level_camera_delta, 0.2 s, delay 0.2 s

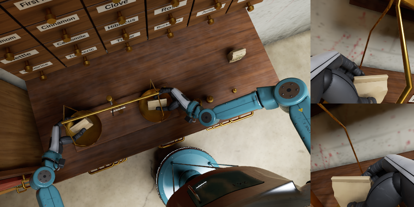R 14 978 189, -86 49 -14, -17 -1 99, 31, tips 16 20 124, 21 66 125, 4 67 125. L -285 910 85, 67 57 47, 57 0 -82, 28, tips 16 -24 124, 21 -67 125, 4 -67 125. Camera 1081, 0 98 18, 100 0 0

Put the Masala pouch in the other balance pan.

R500500500500500500485t502523495i499486495m500493497 L505526501500504499485t502480495i500514496m500505498
